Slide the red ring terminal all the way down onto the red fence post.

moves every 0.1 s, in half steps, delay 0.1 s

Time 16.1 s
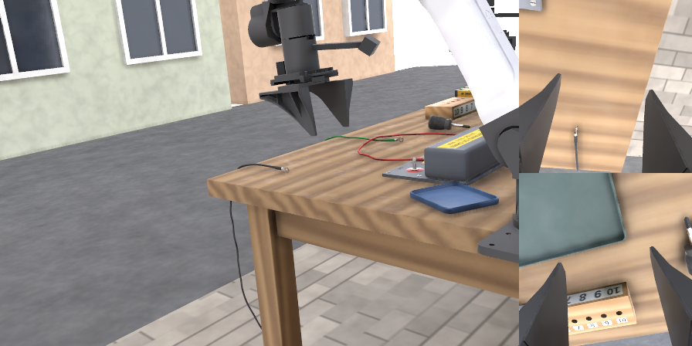C514 R637535563501600498424499434075 L525539466501600500425501434075

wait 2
L526498513502496502460
L554496526503492505460
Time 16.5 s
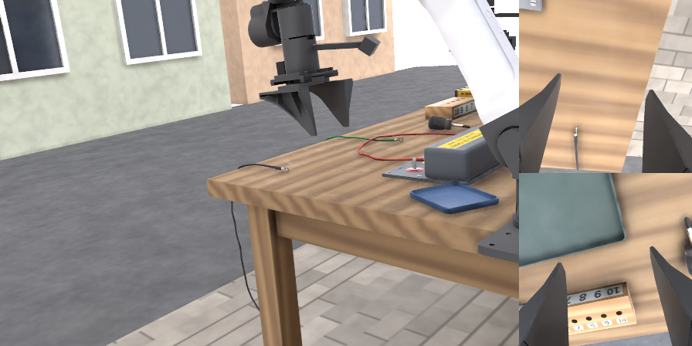C514 R637535563501600498424499434075 L525539466501600500425501434075

L583500535503492505472
L600504542503494505500
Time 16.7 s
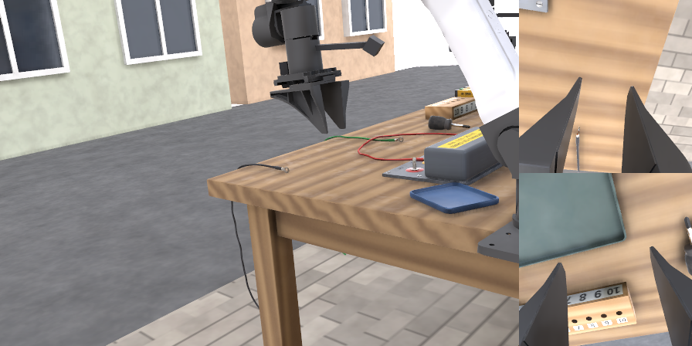C514 R637535563501600498424499434075 L528539468500600501426501433035

L608508543
L610512544502496502500
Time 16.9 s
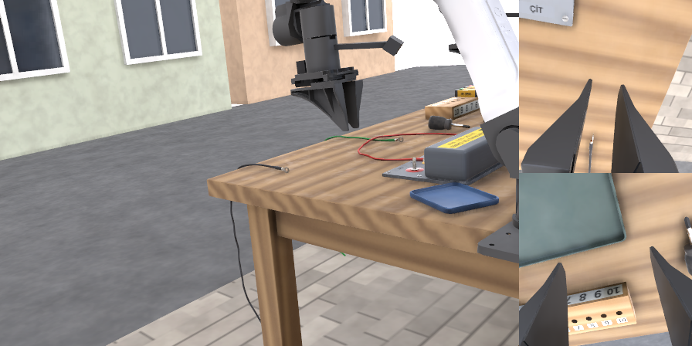C514 R637535563501600498424499434075 L537540471499600501427500431024

L610526544500496502500
L608540543498498500500
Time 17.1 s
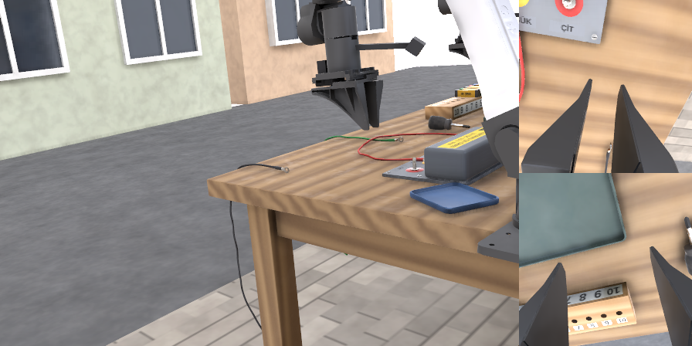C514 R637535563501600498424499434075 L547541475499600501428500431024

L601546538
L588550532
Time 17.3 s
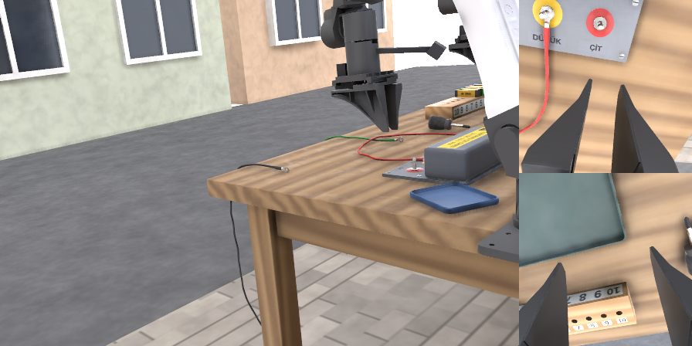C514 R637535563501600498424499434075 L556544479499600501429500430024

L566552518494502501500
L544548506492504501500
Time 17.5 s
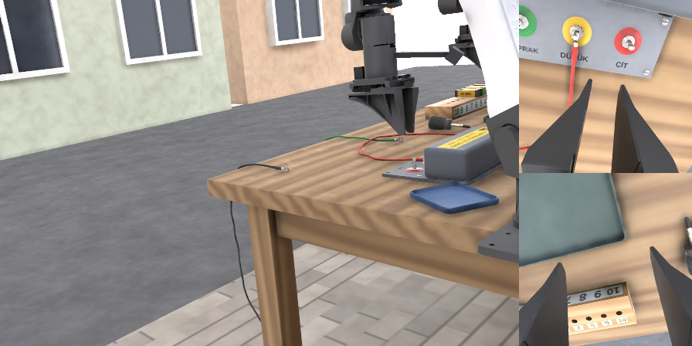C514 R637535563501600498424499434075 L564547483499600502429501430024

L524534500
hold
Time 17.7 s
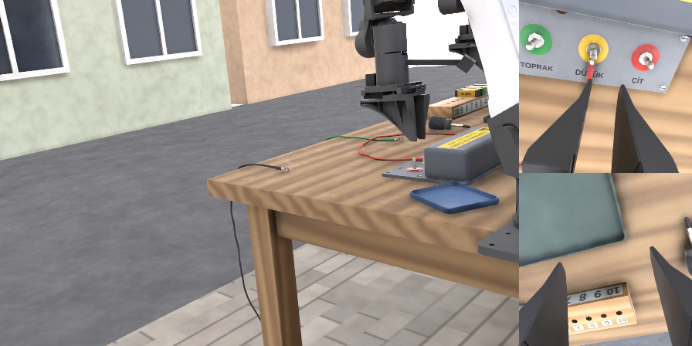C514 R637535563501600498424499434075 L568551484499600500428500430024

hold
hold
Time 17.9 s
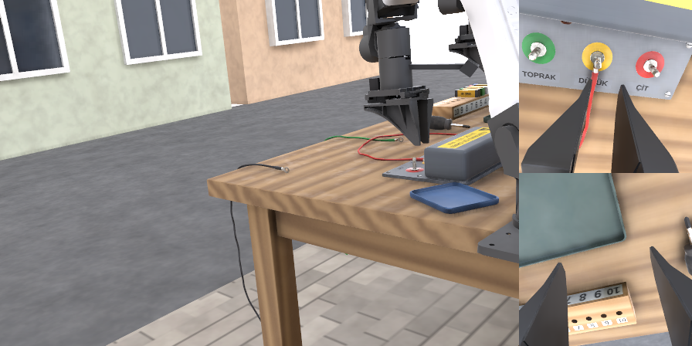C514 R637535563501600498424499434075 L569552484499600500428500431024

L503512507502498500494
L503516517508496499500
L500524520514496498500
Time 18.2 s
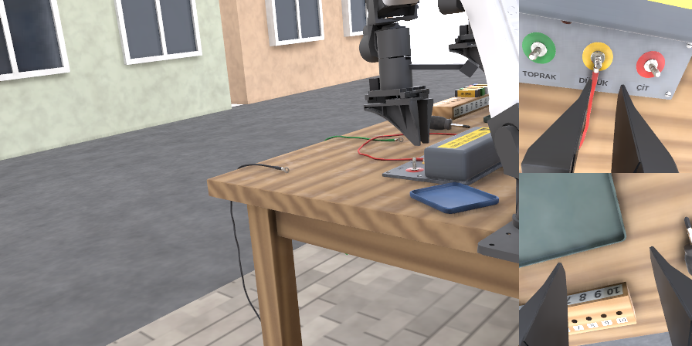C514 R637535563501600498425499434075 L569552484499600500428500431020

L499528520516496499500
L500526512514496500500
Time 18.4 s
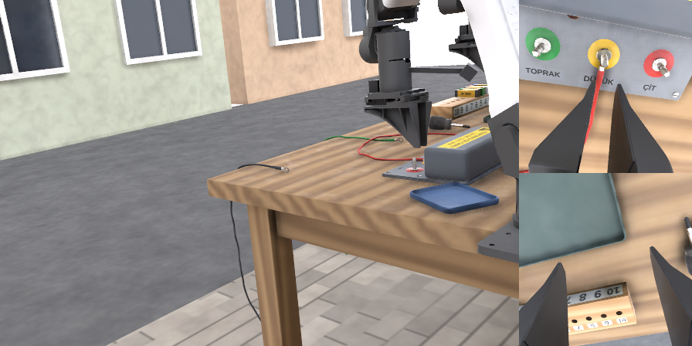C514 R637535563501600498424499434075 L569554486499600504429502430018

L499520506
L498516500506498499500
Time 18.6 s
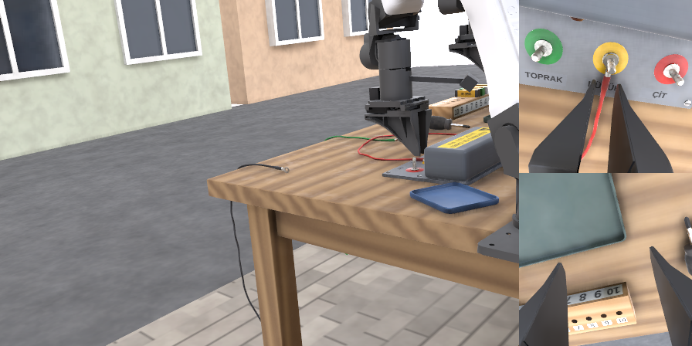C514 R637535563501600498424499434075 L569557487499600507429505430018

L498514498502498498500
hold
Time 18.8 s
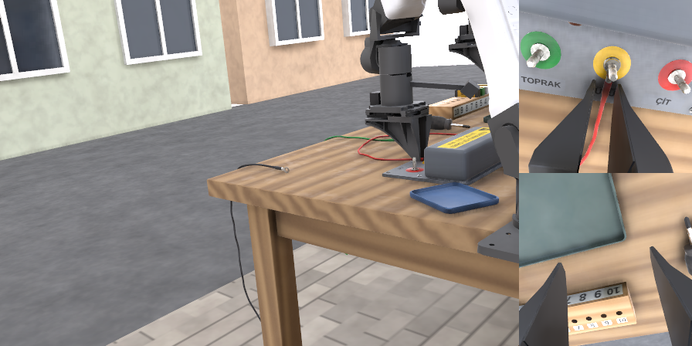C514 R637535563501600498424499434075 L569560487499600508429505429018

hold
L498506498500500500482
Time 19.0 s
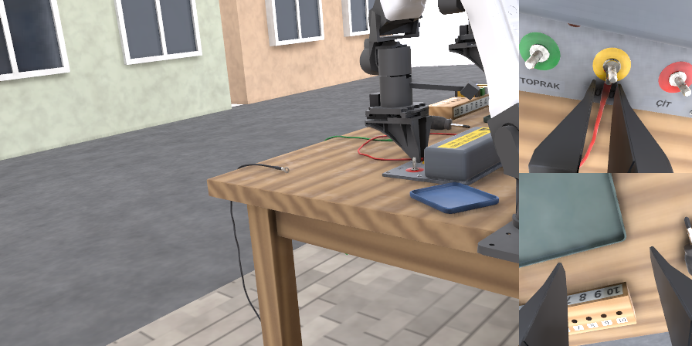C514 R637535563501600498424499434075 L569560487500600508430506429018

hold
hold
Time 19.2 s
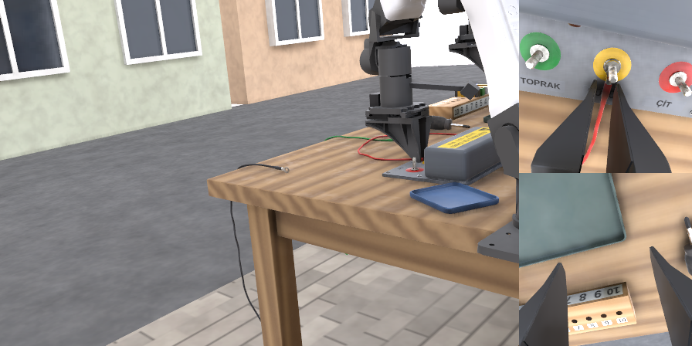C514 R637535563501600498424499434075 L569560487500600509429506429006

L498506498
hold
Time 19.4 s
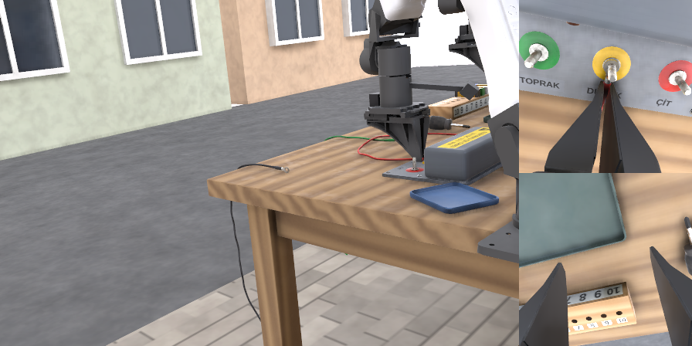C514 R637535563501600498424499434075 L569560487500600508429506430005

hold
L504494499
L508484499
L507472497
L505460497
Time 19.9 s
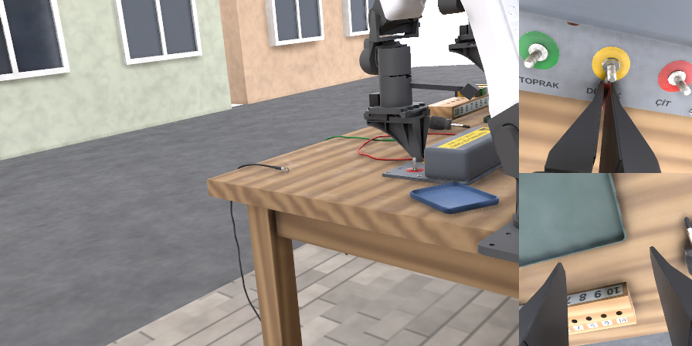C514 R637535563501600498424499434075 L569559487500600508429505429005

L504452501
L504452503504500499500
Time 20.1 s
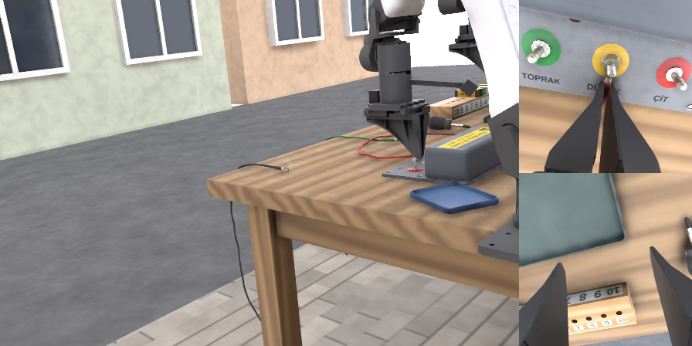C514 R637535563501600498424499434075 L569557487499600508430505429005

L504462503
hold
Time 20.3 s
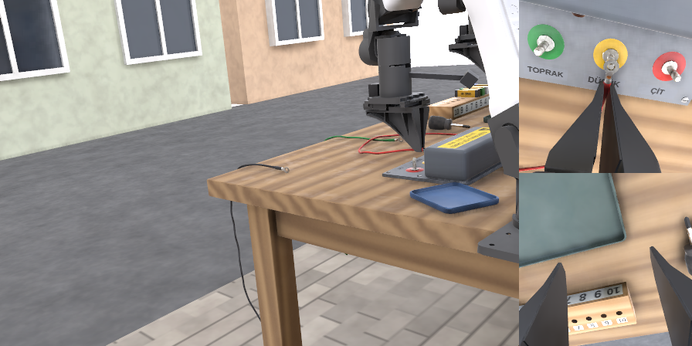C514 R637535563501600498424499434075 L569554487500600508430505429005

hold
hold
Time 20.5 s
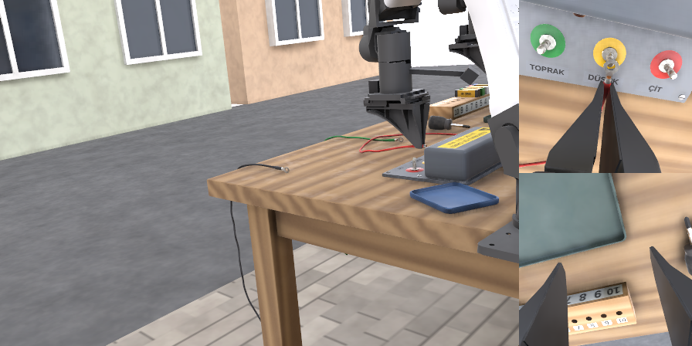C514 R637535563501600498424499434075 L569553487500600508430505429005

L491490494502502500500
L479492482
L468492472
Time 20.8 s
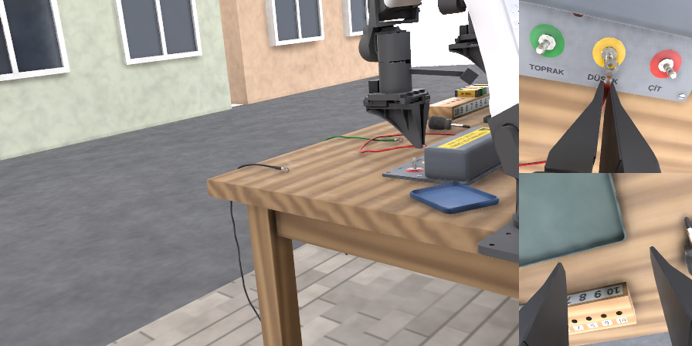C514 R637535563501600498424499434075 L568553487500600508429505430005

L460494464504502501500
L459496466504500503500
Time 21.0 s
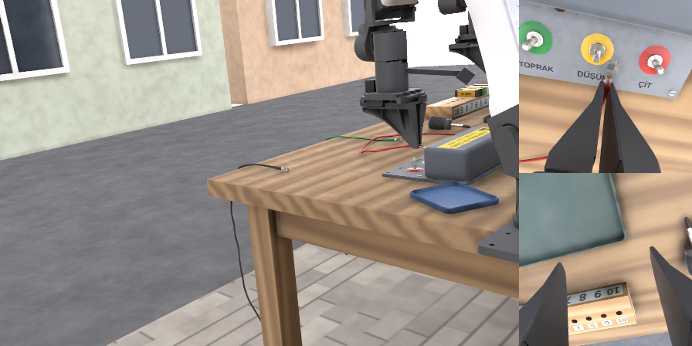C514 R637535563501600498424499434075 L566553484499600508429506430005

L464498471
L474500477
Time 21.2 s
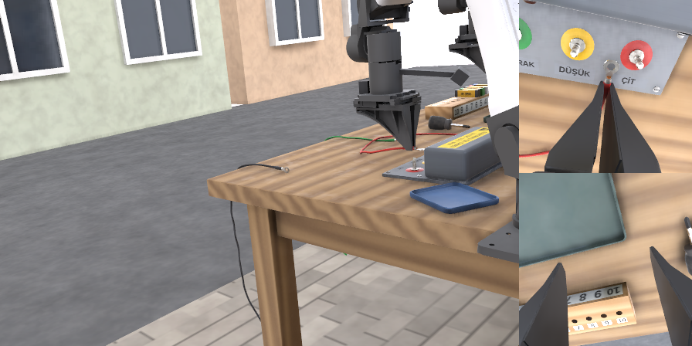C514 R637535563501600498424499434075 L562553481499600509429505430005

L480500484502498500500
L488498490
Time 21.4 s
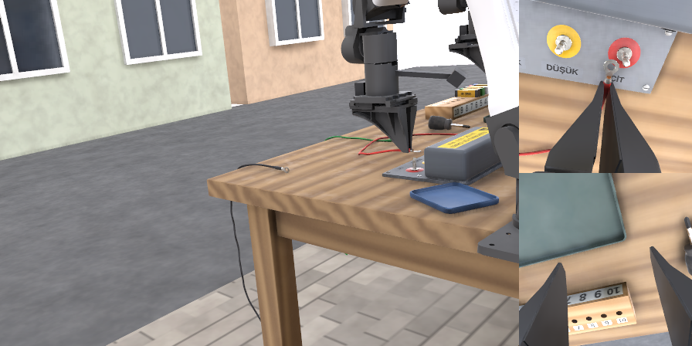C514 R637535563501600498424499434075 L560553479499600509429505430005

hold
hold
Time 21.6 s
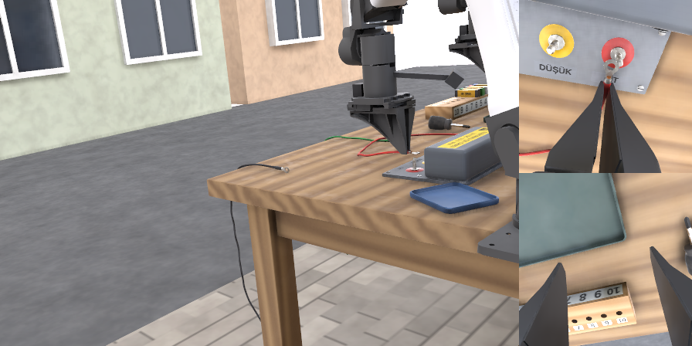C514 R637535563501600498424499434075 L559554479499600508429505429005

hold
hold
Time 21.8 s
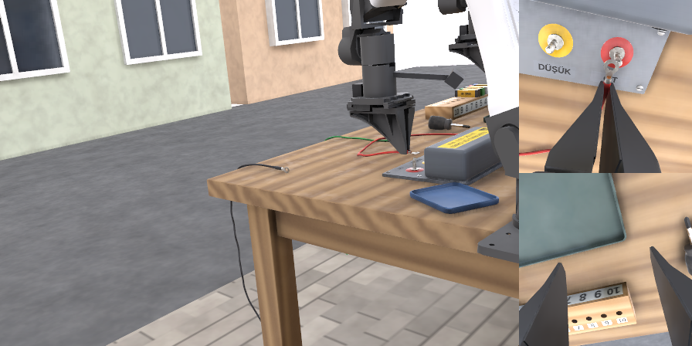C514 R637535563501600498424499434075 L559554479499600508429505429005

hold
L492498497
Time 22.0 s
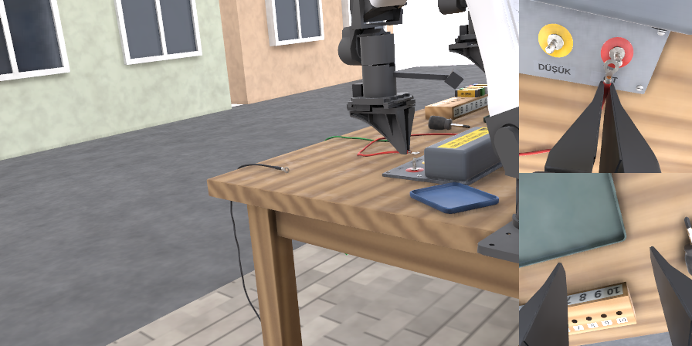C514 R637535563501600498424499434075 L559554479499600508429505429005

L489500494
L489500494
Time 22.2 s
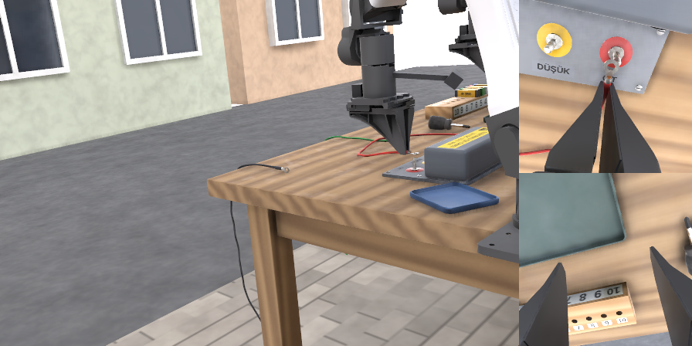C514 R637535563501600498424499434075 L559554478499600508429505429005

L492500497
L496502497502500500500
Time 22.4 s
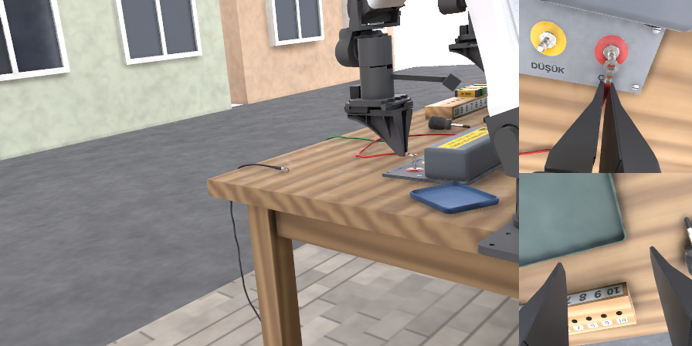C514 R637535563501600498424499434075 L558554478499600508429505429005

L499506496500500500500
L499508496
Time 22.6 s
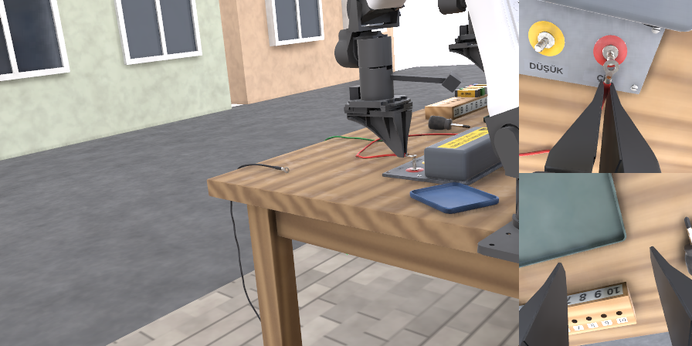C514 R637535563501600498424499434075 L558555478498600508429505429005

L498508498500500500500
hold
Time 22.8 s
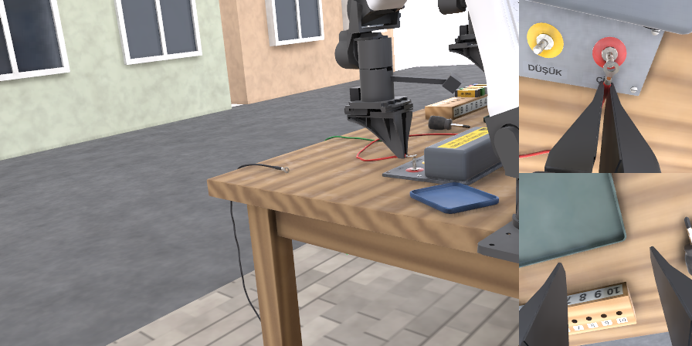C514 R637535563501600498424499434075 L558555477498600508429505429005

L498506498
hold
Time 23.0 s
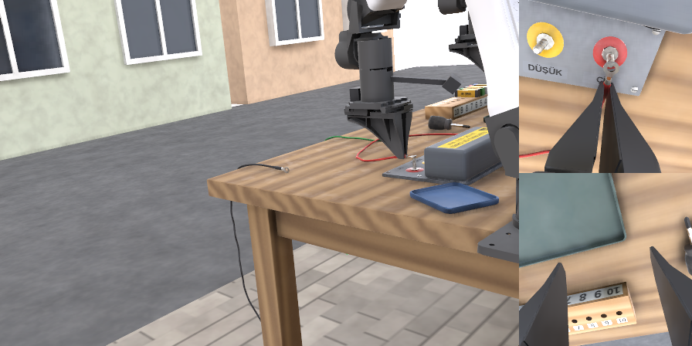C514 R637535563501600498424499434075 L558555478498600508429505429005

hold
L497492504509500508500
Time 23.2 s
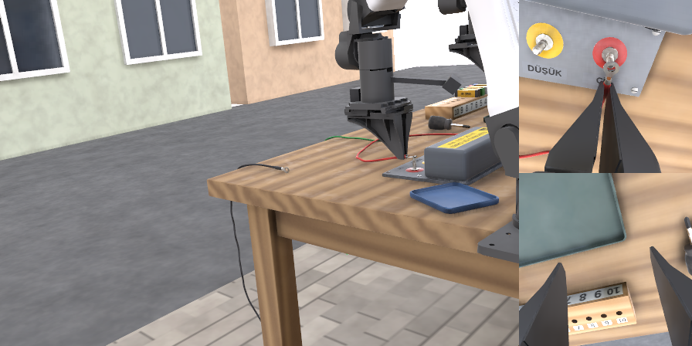C514 R637535563501600498424499434075 L558556477498600508429505429005

L499484508516498515500
L497480504519498518500
